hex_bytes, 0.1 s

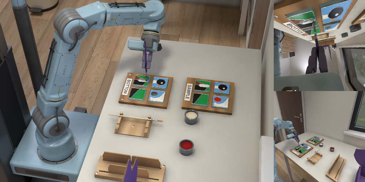R 2 1095 1263, -15 66 -73, 98 0 -20, 6. Camera 1193, -2 70 72, 100 3 0

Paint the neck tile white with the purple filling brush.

80177F7FE8037FF7F7FFF
